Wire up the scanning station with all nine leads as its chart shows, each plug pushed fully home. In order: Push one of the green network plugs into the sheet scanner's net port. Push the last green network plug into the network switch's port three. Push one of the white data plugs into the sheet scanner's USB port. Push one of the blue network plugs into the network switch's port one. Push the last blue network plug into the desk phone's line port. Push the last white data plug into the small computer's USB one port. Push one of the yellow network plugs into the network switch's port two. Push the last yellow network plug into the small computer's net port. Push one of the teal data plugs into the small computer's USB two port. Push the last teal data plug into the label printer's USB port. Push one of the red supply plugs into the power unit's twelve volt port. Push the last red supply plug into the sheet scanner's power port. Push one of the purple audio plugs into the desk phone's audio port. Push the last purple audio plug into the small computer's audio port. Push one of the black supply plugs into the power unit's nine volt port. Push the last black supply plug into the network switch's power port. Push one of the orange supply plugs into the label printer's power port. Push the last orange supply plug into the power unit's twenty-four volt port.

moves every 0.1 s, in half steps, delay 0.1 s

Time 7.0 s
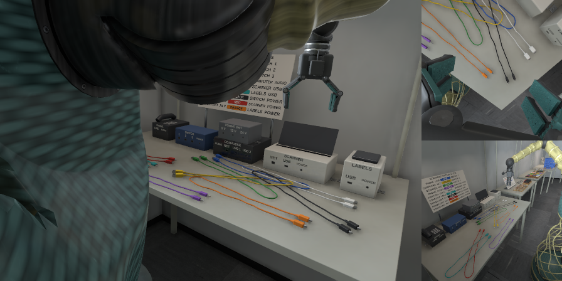C516 R570533439500600499598500478112e610433335

hold
R499500492
R497500477
R496498450
R496498419e525532420
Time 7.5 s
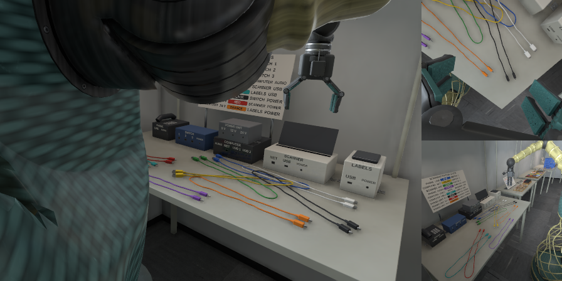C516 R570533436500600499598500478112e611433333

R497498406e529548405
R498498408e527556406
R496500419e526568417
R495500441e531594439
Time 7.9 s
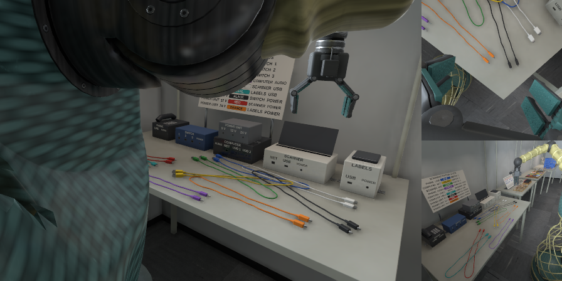C516 R569533417499600500598501478112e617443313

R496500456e535626459
R498502464e531630470
R500502470e519606479
R498500475e511576485
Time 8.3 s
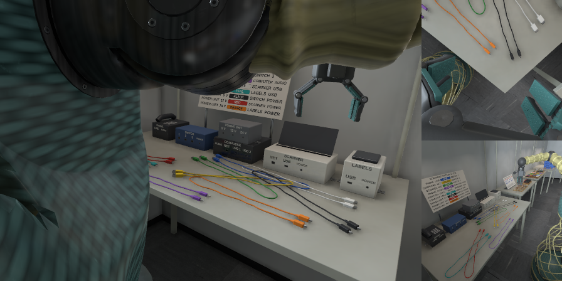C516 R568533408499600500598501479112e624468302

R497498484e504544494
hold
hold
R498500501
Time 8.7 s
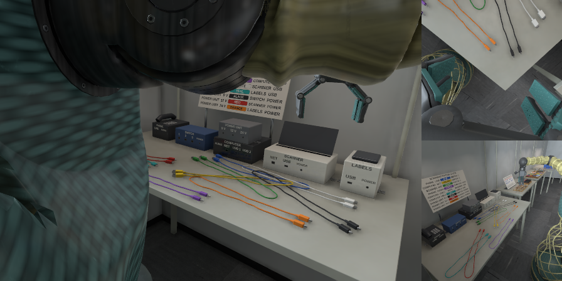C516 R568533405500600500598500479112e625480299

hold
B500500504
B500500512
B500500522
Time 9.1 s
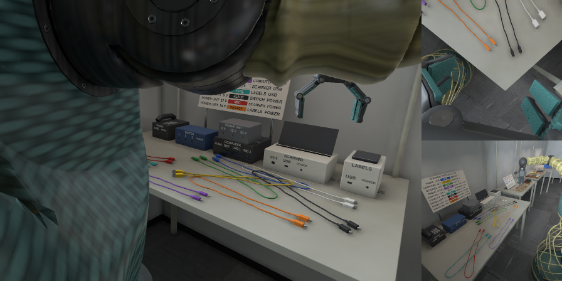C516 R568533406500600499598500479112e625480300

R497500503 B500500532
B500500541
B500500549
B500500557
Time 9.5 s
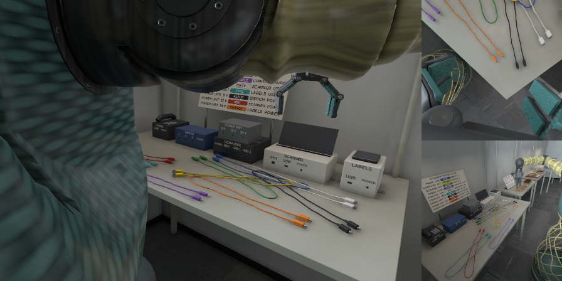C516 R557533419500600499599500490112e625479317

R497498503 B500500564
B500500570
B500500575
B500500579
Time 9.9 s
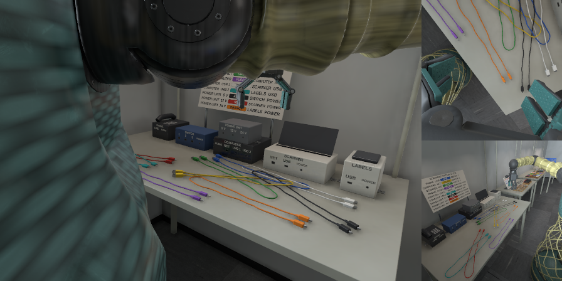C516 R533533440500600499600500509112e621477352

B500500581
B500500581
B500500581
B500500579
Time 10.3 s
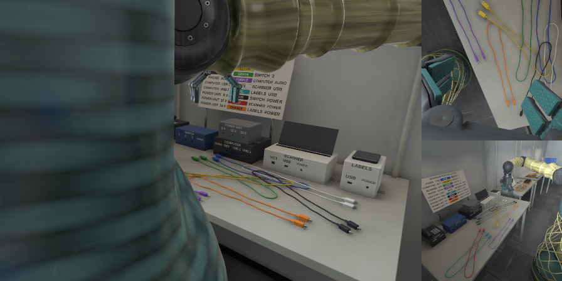C516 R499533459500600499594500533112e606477394

B500500576
B500500572
B500500567
B500500561
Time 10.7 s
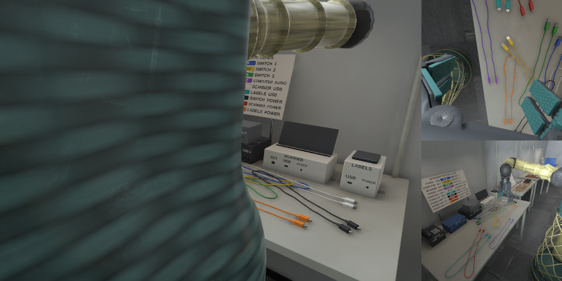C516 R465533469500600499585500553112e582477430

B500500554
R501500498 B500500545
B500500536
B500500526
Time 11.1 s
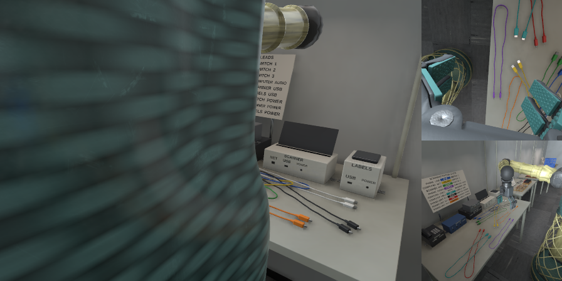C516 R441533471501600499575500566112e561477452

R501498498 B500500516
R504498498 B501500507
B505500502
B512500499
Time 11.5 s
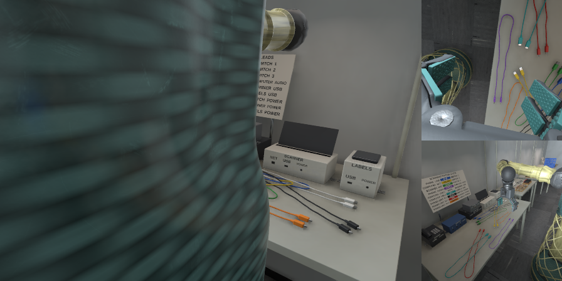C516 R434533471500600499573500569112e553479459

B521500499
B530500499
B537500499
B545500499
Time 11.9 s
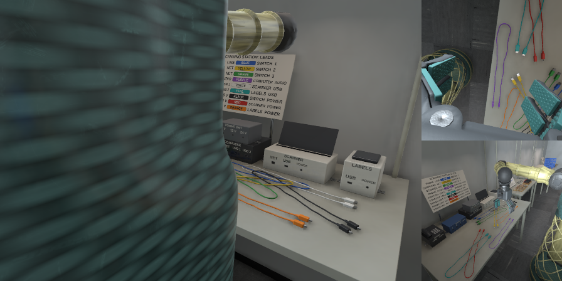C516 R427533479500600500573500569112e548480465

B552500499
B558500499
B563500499
B567500499
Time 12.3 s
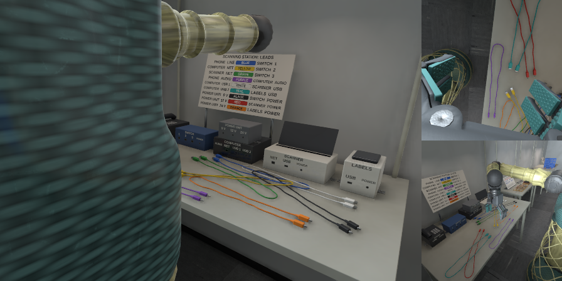C516 R412533496500600500573500569112e533480481

B569500499
B571500499
B571500499
B570500499
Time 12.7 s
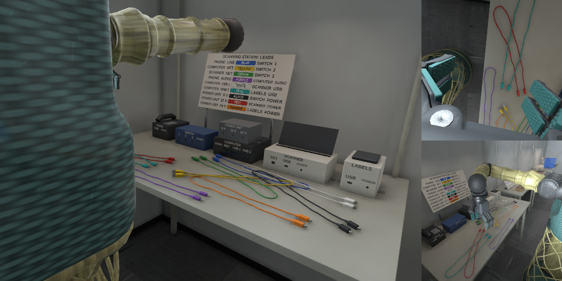C516 R392533518500600499573500568112e514480502

B568500499
B564500499
B560500500
B554500500
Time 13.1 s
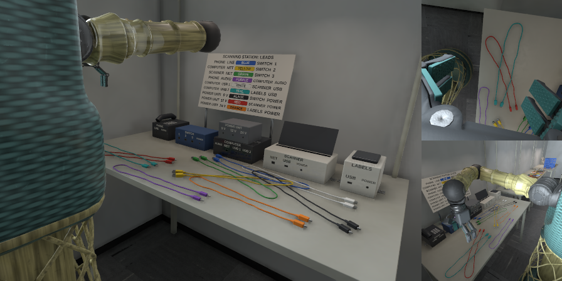C516 R373533539500600499573500568112e494479523

B547500499
B541500499
B533500500
B524500500
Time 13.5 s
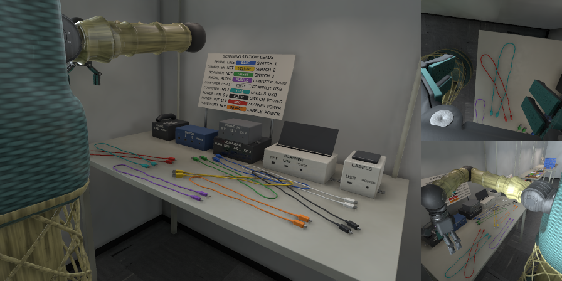C516 R360533553500600499573500568112e480479538

B515500500
hold
B501500497
B499500490
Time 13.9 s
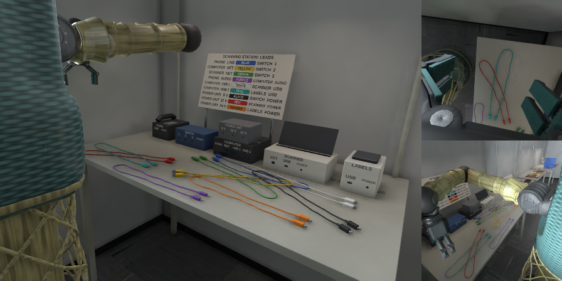C516 R356533557500600499573500568112e475479543

B499500482
B500500475
B500500469
R501500498 B499500462
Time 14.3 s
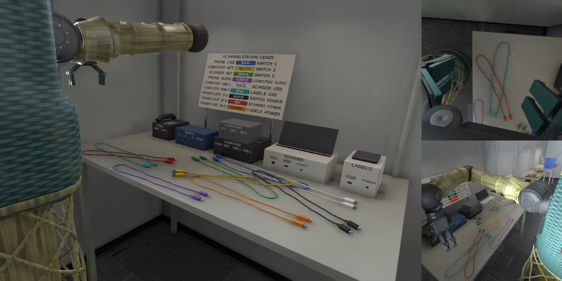C516 R366533557500600499577500563112e482479538

B499500455
R502498496500502500500 B500500448
R500498500 B500500443
B500500438
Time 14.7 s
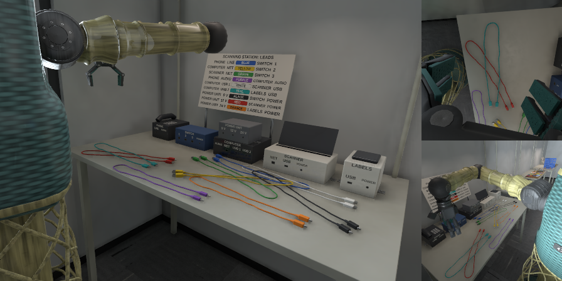C516 R389533554500600499586500551112e500480520

R501498498 B500500433
B500500428
B500500425
B500500422
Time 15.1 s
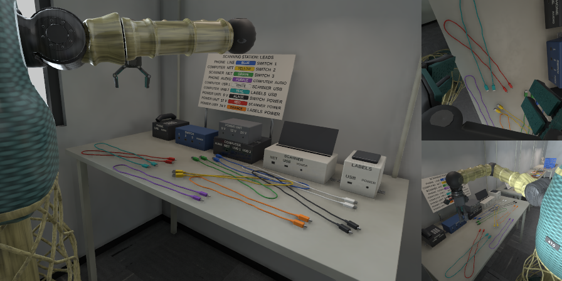C516 R421533545500600499595500532112e522481490

B500500419
B500500417
B500500416
B500500416
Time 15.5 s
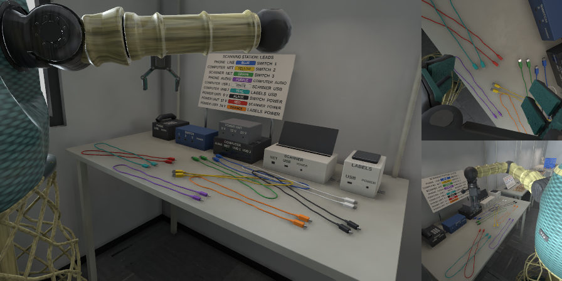C516 R455533525500600499600500509112e539481448

B500500415
B500500416
B500500417
B500500419
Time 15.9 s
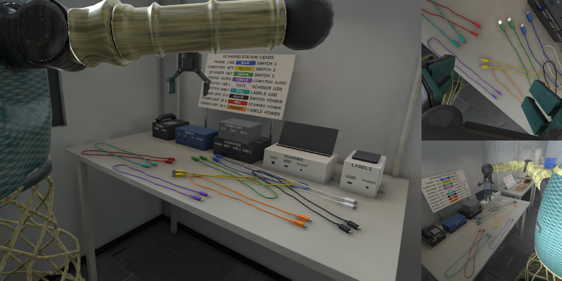C516 R484533497499600499599500483112e546481401

B500500422
B500500424
B500500428
B500500433
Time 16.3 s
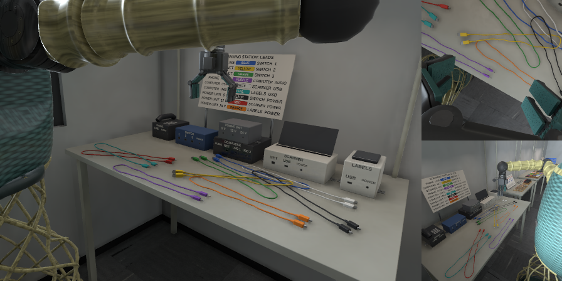C516 R504533466499600499592500461112e542481357

B500500438
B500500443
B500500448
R499500501 B500500455
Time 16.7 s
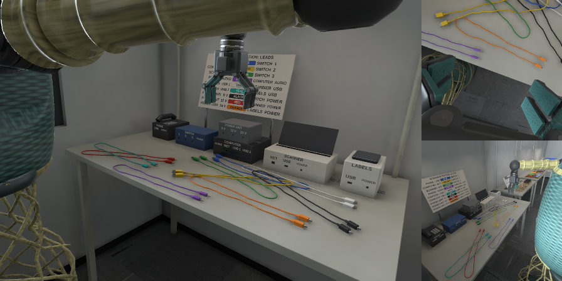C516 R514533438499600500583500445112e531481323

B500500461
B500500468
R497498503 B500500475
B500500482
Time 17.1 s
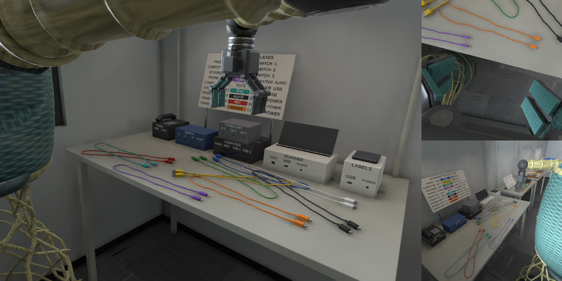C516 R517533421499600500577500436112e521481303

R499500504 B500500490
R499500504
hold
hold
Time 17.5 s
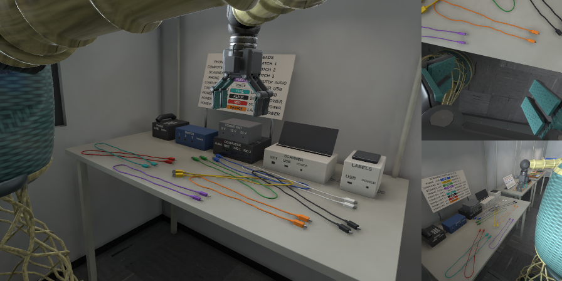C516 R518533418499600500575500434112e517479298

hold
R496504512500496500460e504478511
R493510528500490500460e512458527
R490518548500482500460
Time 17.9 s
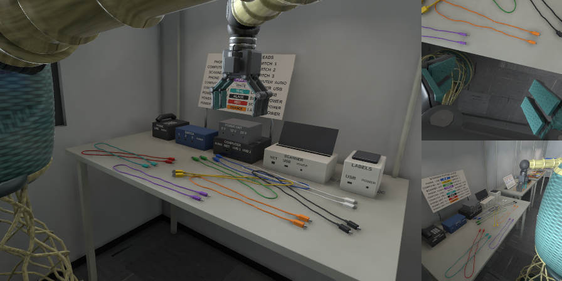C516 R517533419499600499576500436107e518477299

R486526566500476500460
R483532579501472498462
R481536592501466498500e529406618
R480540599502462501500
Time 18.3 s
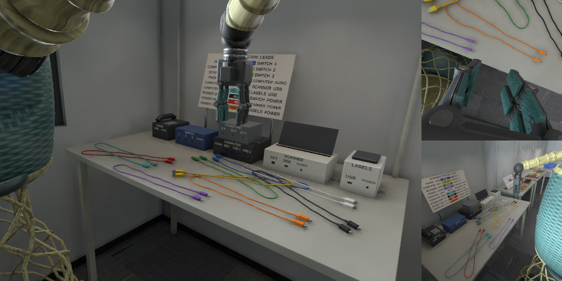C516 R515540433500600499587499451037e522456315

R479544606502460501500
R477546612503458500500e527458646
R476546614504458501500e522478645
R477546612504458501500e517492639
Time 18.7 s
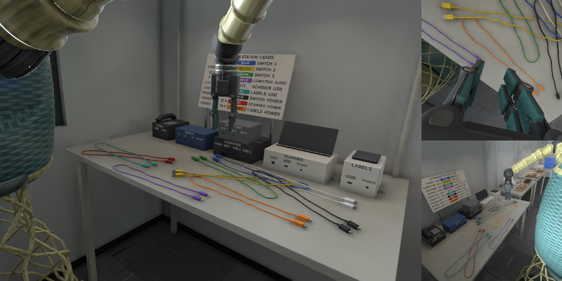C516 R510549456500600498598500479036e528441347

R477546612503456500500e514502636
R477546612503458500500e510512633
R477546612503458500500e503518628
R479546611503458500500e501526618
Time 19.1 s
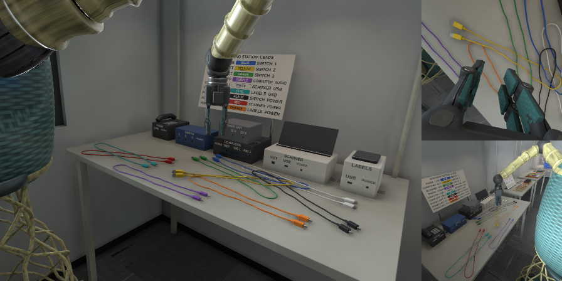C516 R506560480500600498599500510036e531441378

R479546611504458501500
R479546611504458501500
R479546611503458500500e487538610
R481542605501460498500e479534606
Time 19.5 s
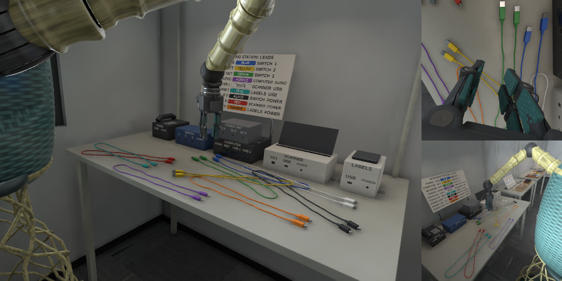C516 R501570504499600499591501541036e530447404

R482538593503464500500e477528594
R486532578503470500500e479526575
R489524563504476498500e485528554
R493516548504482498500
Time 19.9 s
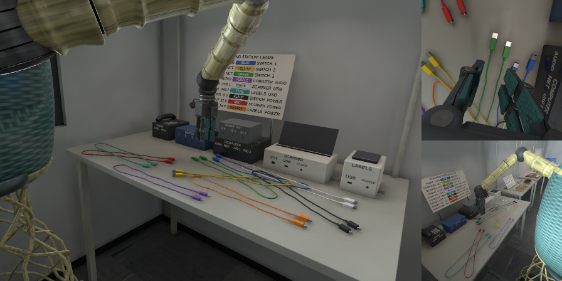C516 R497578523500600499578501562036e526454425

R496510530503490500500
R498504516500494500500
R499502507
hold
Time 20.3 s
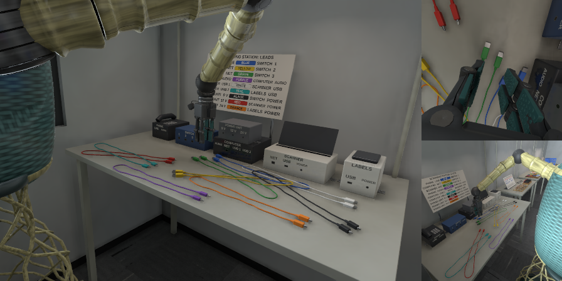C516 R496580529500600499573501568036e524458431

R501500498
hold
hold
R500510500501500498489
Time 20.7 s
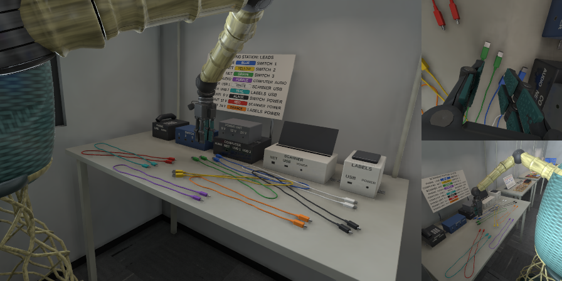C516 R497580529500600500573500568036e524458431

R504524501
R507542501
R512556502e507540511
R512558502e507542511
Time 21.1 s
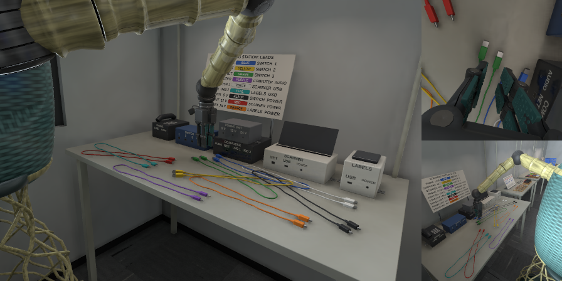C516 R498587529500600500573500568025e524461433

R509554502
R504544501
R502534501
R500528500
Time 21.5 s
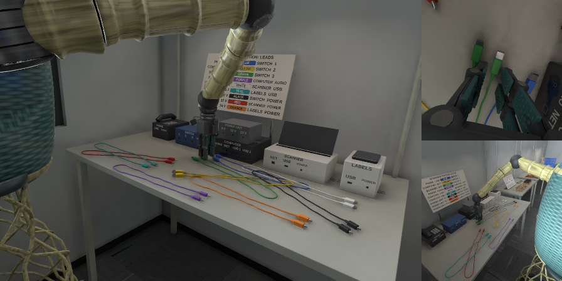C516 R500598529500600500573500568025e524468436

R498528499
R500524500
R500516500
R500514500
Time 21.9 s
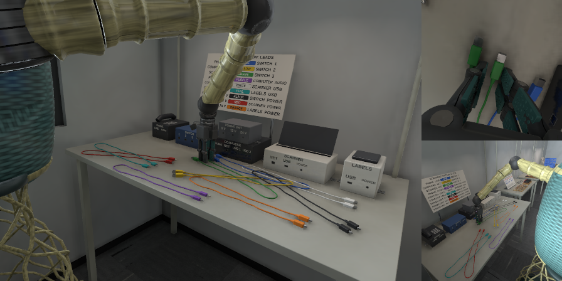C516 R500602529500600500573500568025e524471438

R499514502
Re504516498
hold
hold
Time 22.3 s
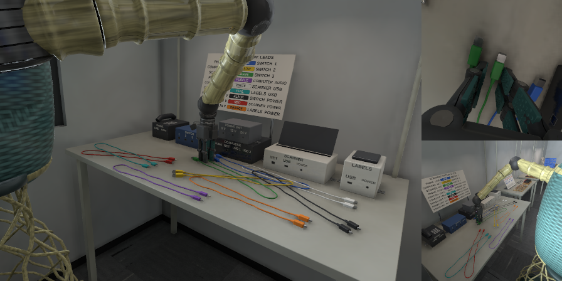C516 R500602529500600499573500568025e524472438

R499514502502500501490
R499514502502500501490
R499514502503500500490
R499512502503500500492
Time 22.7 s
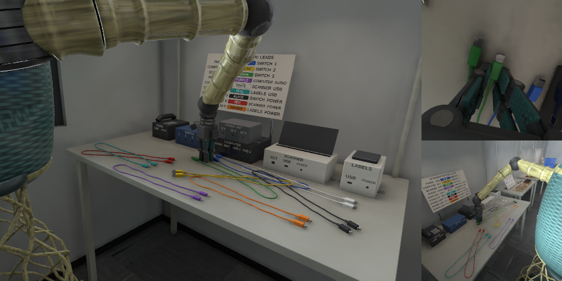C516 R500602529500600499573500568016e524473437

R500512500502502501492
R502512501500502500493
R502510501500500500493
R502500501502500501493
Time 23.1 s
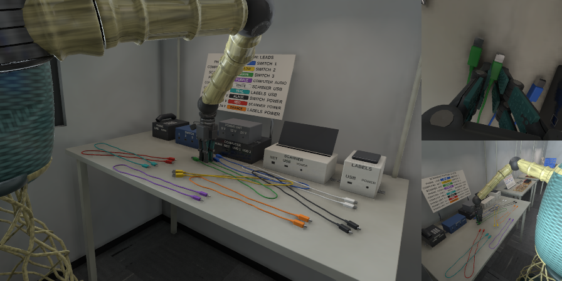C516 R499602529500600499574500568013e524472437

R500484500
R500450500
R502418497501504498500e501450476
R519412489500522500500e506446464
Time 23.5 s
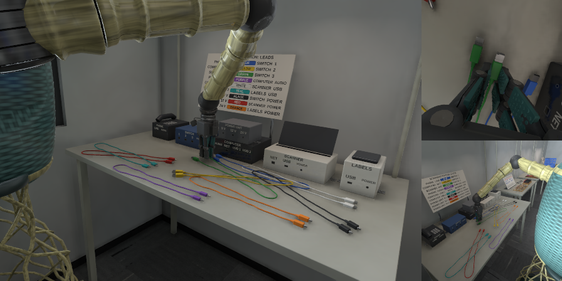C516 R500596529500600500574500567013e525469436

R539426480499544502500e508452458
R554452474499560502500e511466457
R560476469499568502500e510476462
R562492467499572502500e509482466
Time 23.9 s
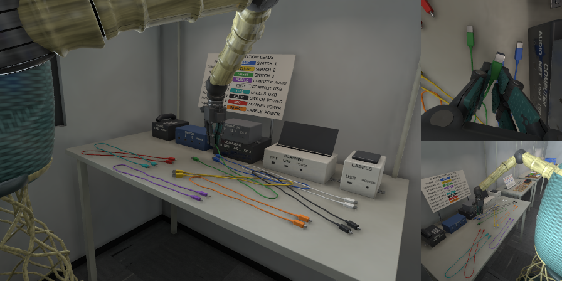C516 R508582524500600501593500538013e526459427

R562496467498572499500e509486469
R567500464498570499500e511490467
R574500459500570500500e511488460
R579500448500566500500e513490454
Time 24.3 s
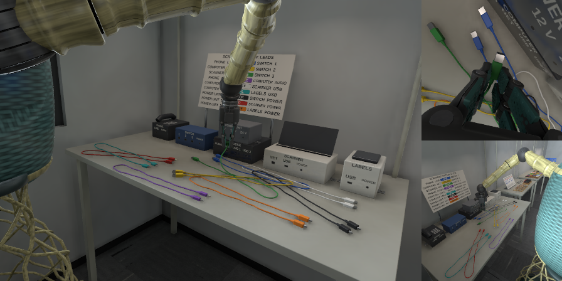C516 R523582517500600500599500485013e528456419

R583498443498556499500e514492450
R576500446500540500500
R567502448500528500500
R565502450498520499500e513504454
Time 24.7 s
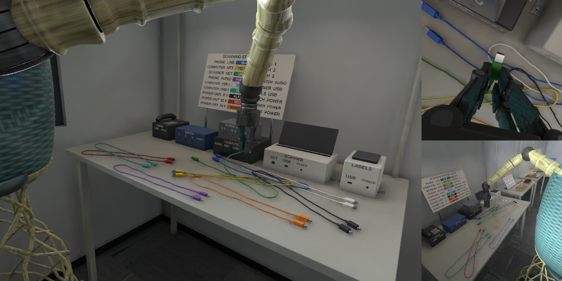C516 R540582505500600500586500450013e532454409

R564508451498514499500
R565526457500510500500
R558542469500508500500
R541550487498506499500e510538503
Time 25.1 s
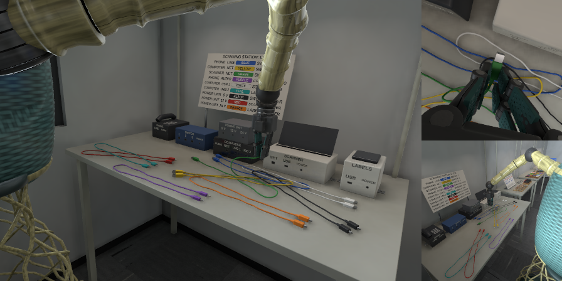C516 R554586495499600500581500441013e535457400

R520548503
R507534508
R502520507
R500508503
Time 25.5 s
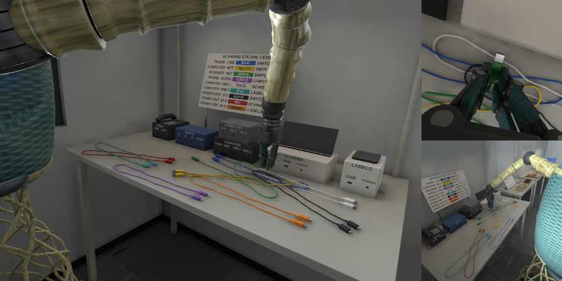C516 R558595495500600499580499439013e536464402

hold
hold
R498498503
hold
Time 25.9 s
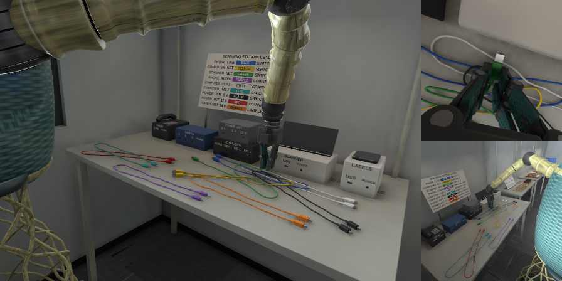C516 R558595495500600499580499439013e536464403

hold
R500500500
R502500504502500501500
R504500508
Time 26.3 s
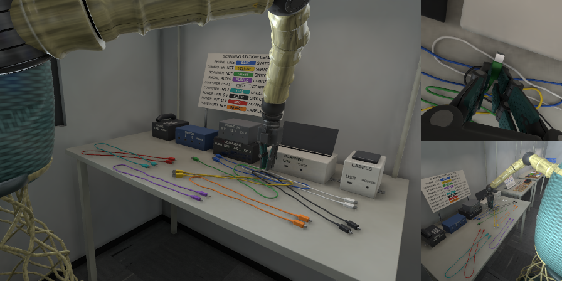C516 R558595496500600499580500440013e536464403

R507498513500502500500
R509498515
R509498515
R510498513
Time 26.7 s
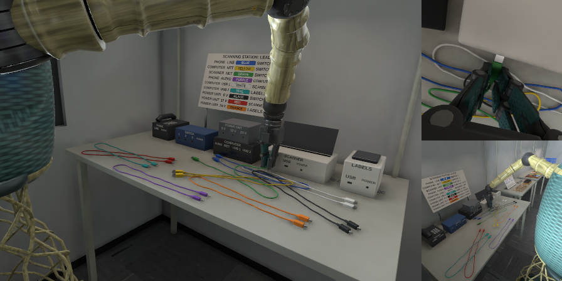C516 R560595498500600500579500439013e536465405

R510498513
R510498513
R510498516
R509498517
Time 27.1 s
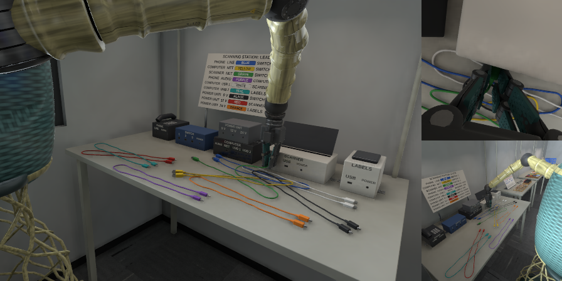C516 R562595500499600499579500439013e535467408

R509500515
hold
R502498504
R499498502
hold
